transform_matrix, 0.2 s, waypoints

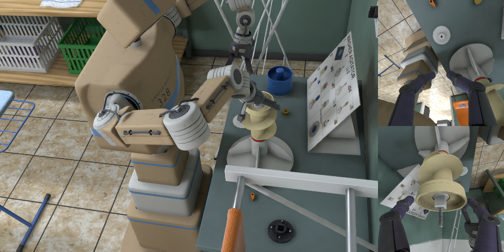R 404 -3 327, 16 56 -81, -96 29 1, 111, tips 0 -64 146, 0 63 146. L 298 201 246, -12 -30 -95, 93 -37 0, 21, tips 0 19 146, 0 -19 147. Base. Camera 542 -1032 1325, -25 65 -72, 97 23 -13
right matrix: -0.239 -0.957 0.163 0.404 -0.775 0.289 0.562 -0.003 -0.585 0.008 -0.811 0.327; gripper: 0.111; thumb: 0.000 -0.064 0.146; index: 0.000 0.063 0.146
left matrix: 0.348 0.930 -0.121 0.298 0.880 -0.369 -0.300 0.201 -0.323 -0.003 -0.946 0.246; gripper: 0.021; thumb: 0.000 0.019 0.146; index: 0.000 -0.019 0.147
base: 0.000 0.000 0.000

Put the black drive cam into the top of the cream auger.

right matrix: -0.239 -0.957 0.163 0.403 -0.775 0.289 0.562 -0.007 -0.585 0.008 -0.811 0.333; gripper: 0.112; index: 0.000 0.064 0.146
left matrix: 0.342 0.932 -0.118 0.299 0.882 -0.362 -0.303 0.201 -0.325 -0.001 -0.946 0.247; gripper: 0.022
base: 0.000 -0.001 -0.001
